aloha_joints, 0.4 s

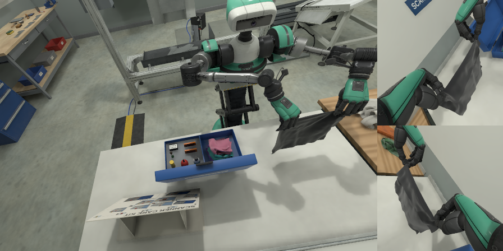R joints 115 29 -92 87 -92 60 -152, 572 6 1166, 8 5 -100, 82 56 10, 0, tips 14 38 124, 21 50 125, 4 49 126, -13 47 121, -27 49 109. L joints 81 55 -47 97 79 -80 8, 560 226 1166, 9 -5 -99, -87 48 -10, 0, tips 16 -40 123, 21 -54 125, 4 -55 125, -12 -51 121, -28 -52 109. Torso joints 280. Base. Camera 974 -364 1781, -62 -4 -78, 12 98 -14
[1.414, 0.952, -0.813, 1.693, 1.374, -1.395, 0.139, 0.00, 0.016, -0.040, 0.123, 0.021, -0.054, 0.125, 0.004, -0.055, 0.125, -0.012, -0.051, 0.121, -0.028, -0.052, 0.109, 2.006, 0.511, -1.601, 1.522, -1.604, 1.051, -2.652, 0.00, 0.014, 0.038, 0.124, 0.021, 0.050, 0.125, 0.004, 0.049, 0.126, -0.013, 0.047, 0.121, -0.027, 0.049, 0.109, 0.280, 0.000, 0.000, 0.000]

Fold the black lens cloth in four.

[1.410, 0.880, -0.820, 1.571, 1.325, -1.314, 0.075, 0.00, 0.017, -0.049, 0.119, 0.020, -0.048, 0.123, 0.005, -0.052, 0.124, -0.012, -0.050, 0.121, -0.028, -0.052, 0.109, 1.960, 0.475, -1.600, 1.410, -1.641, 0.967, -2.709, 0.00, 0.016, 0.052, 0.119, 0.020, 0.039, 0.121, 0.004, 0.044, 0.123, -0.013, 0.047, 0.121, -0.027, 0.049, 0.109, 0.280, 0.000, 0.000, 0.000]
